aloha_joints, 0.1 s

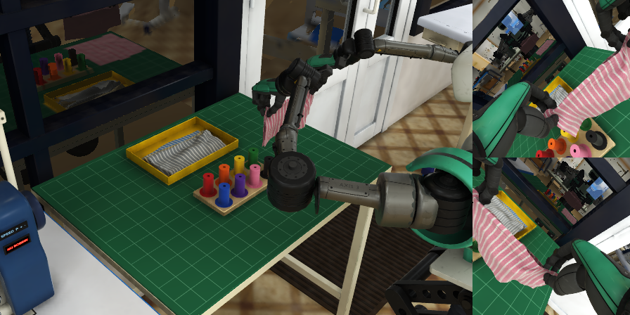R joints 107 38 -85 94 -117 66 -134, 637 -85 1024, 16 1 -99, 96 25 16, 1, tips 16 41 123, 24 57 125, 6 57 125, -10 43 56, -22 42 51. L joints 98 42 -73 99 56 -75 48, 624 113 1025, 16 1 -99, -97 16 -16, 0, tips 17 -43 122, 24 -57 125, 6 -53 123, -11 -43 56, -22 -42 51. Torso joints 200. Base. Camera -236 1086 1764, 58 -58 -57, -69 -73 4
[1.711, 0.728, -1.277, 1.736, 0.970, -1.309, 0.835, 0.00, 0.017, -0.043, 0.122, 0.024, -0.057, 0.125, 0.006, -0.053, 0.123, -0.011, -0.043, 0.056, -0.022, -0.042, 0.051, 1.870, 0.672, -1.481, 1.644, -2.044, 1.156, -2.340, 0.01, 0.016, 0.041, 0.123, 0.024, 0.057, 0.125, 0.006, 0.057, 0.125, -0.010, 0.043, 0.056, -0.022, 0.042, 0.051, 0.200, 0.000, 0.000, 0.000]

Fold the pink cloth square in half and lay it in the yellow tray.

[1.706, 0.733, -1.277, 1.730, 0.972, -1.301, 0.828, 0.00, 0.017, -0.057, 0.116, 0.022, -0.047, 0.121, 0.005, -0.047, 0.120, -0.011, -0.044, 0.056, -0.022, -0.042, 0.051, 1.868, 0.662, -1.484, 1.631, -2.047, 1.157, -2.341, 0.00, 0.017, 0.058, 0.116, 0.022, 0.046, 0.121, 0.005, 0.048, 0.120, -0.010, 0.043, 0.056, -0.021, 0.042, 0.051, 0.200, 0.004, 0.005, 0.000]
